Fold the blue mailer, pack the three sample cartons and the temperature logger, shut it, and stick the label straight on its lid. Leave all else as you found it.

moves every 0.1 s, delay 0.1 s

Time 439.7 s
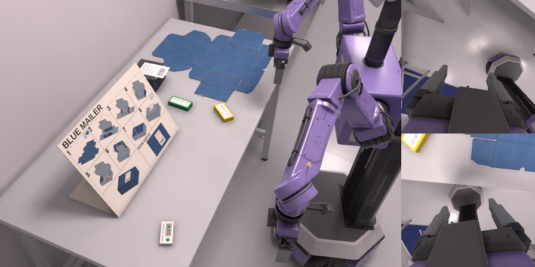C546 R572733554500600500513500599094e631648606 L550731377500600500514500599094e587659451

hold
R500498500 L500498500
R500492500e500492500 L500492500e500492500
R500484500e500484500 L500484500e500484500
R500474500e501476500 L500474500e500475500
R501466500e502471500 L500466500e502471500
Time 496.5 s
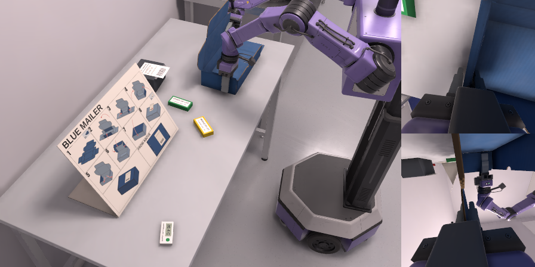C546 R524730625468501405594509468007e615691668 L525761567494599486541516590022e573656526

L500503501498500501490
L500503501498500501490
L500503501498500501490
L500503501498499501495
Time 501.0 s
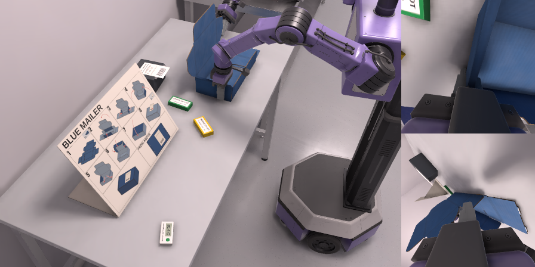C546 R521747646471555422559575530000e612686665 L520763557499600500542500591013e568656512

R498509492514489510500
R498511491516488511500
R497511491517487511500
R496511490517487512500
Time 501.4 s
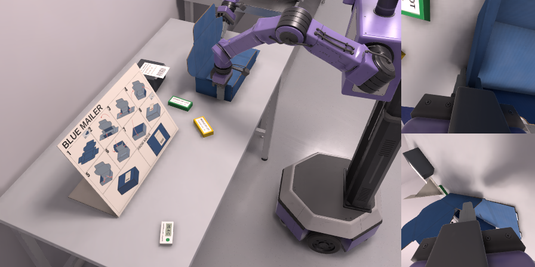C546 R521749644473562427548575546000e611684664 L520763557499600500542500591013e568656512

R496511490517487512500
R496511489516488511500
R495510482512491508500
R496509474507495505500
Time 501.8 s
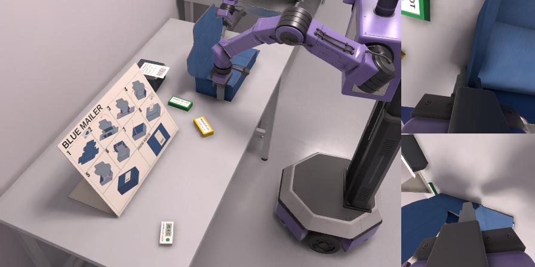C546 R519753641474571434532570564000e609681662 L520763557499600500542500591013e568656512

R505506473503501502500
R517503478500505501500
R524500483499508501500
R526499485497509502500
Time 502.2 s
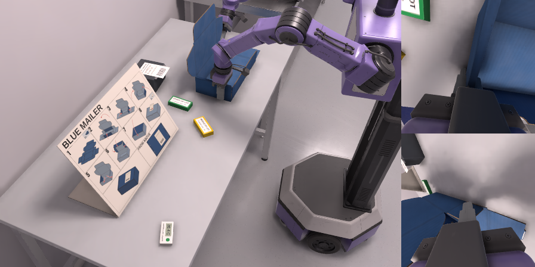C546 R521755634472573437530569566000e612675664 L520763557499600500542500591013e568656512

R523499483495509503500
R520499481493509503500
R516499478492509504500
R513498475492509504500
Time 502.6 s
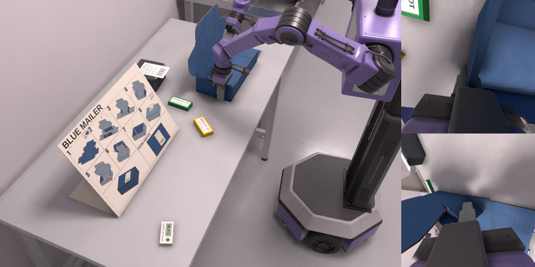C546 R528754629464569437534572560000e619672670 L520763557499600500543500590013e568656511

R508499473492509505500
R504499472493509505500
R499499471493510505500
R494499472494510504500
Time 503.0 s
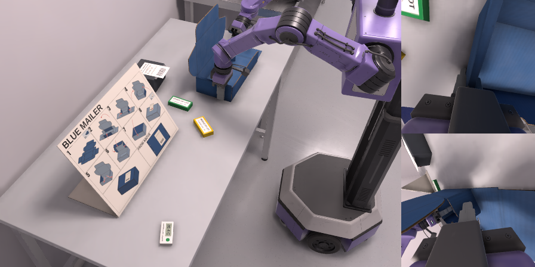C546 R530754621454562436536579551000e623674673 L520763557499600500543500591013e568656512

R491500475496509503500
R489500479497509502500
R487500482499509501500
R485500484499510500500
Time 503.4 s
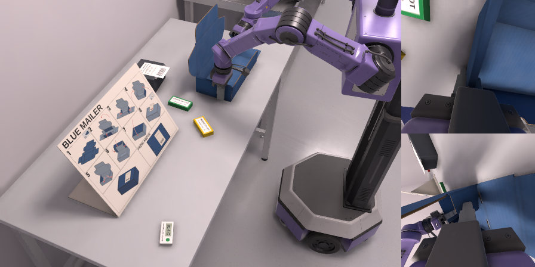C546 R527754614446557438538582543000e622676672 L520763557499600500542500591013e568656512

R483500486500510500500
R481501489500510500500
R479501492500508500500
R481500497500507500500
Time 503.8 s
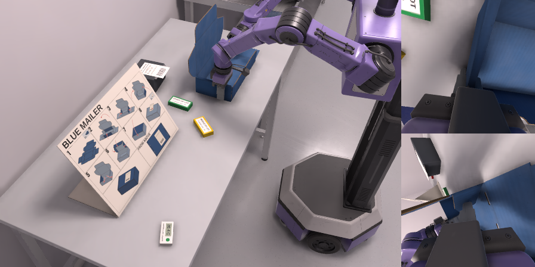C546 R522754610440557444542582539000e618676669 L520763557499600500541500591013e568656512

R495497513
R514494530
R532491542502501498500
R545490545505498495500
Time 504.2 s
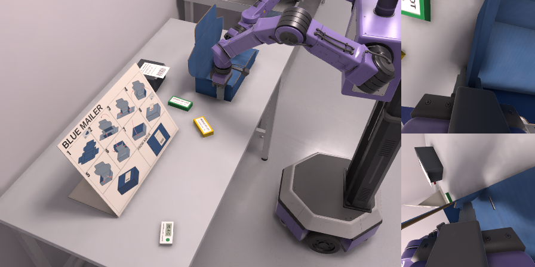C546 R521753614438558447544582537000e621674672 L520763557499600500541500591013e568656512

R553490541508496492500
R558491536510494489500
R561492533512493487500
R560492531512493486500
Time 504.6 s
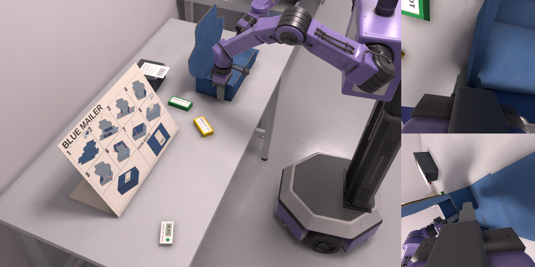C546 R534751624442564449547577543000e629665674 L520763557499600500542500591013e568656512

R546494524510495488500
hold
R513499507
hold
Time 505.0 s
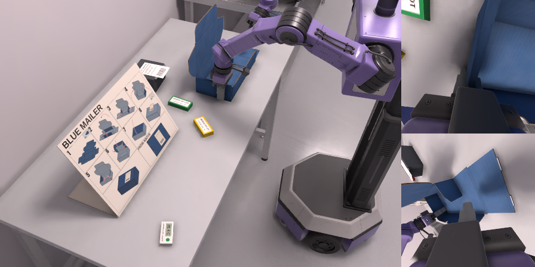C546 R549749632454576454553565554000e636651671 L520763557499600500542500591013e568656512

hold
hold
R517503493
R532505486
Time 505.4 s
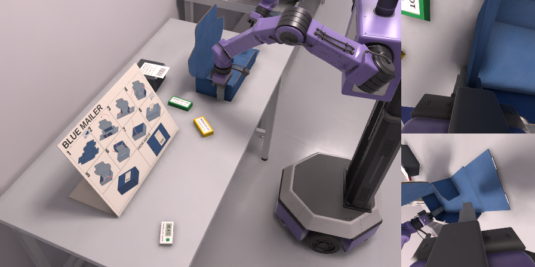C546 R550749633455577454554564555000e636650670 L520763557499600500542500591013e568656512

R546508480
R550508477
R543509474
R530509469
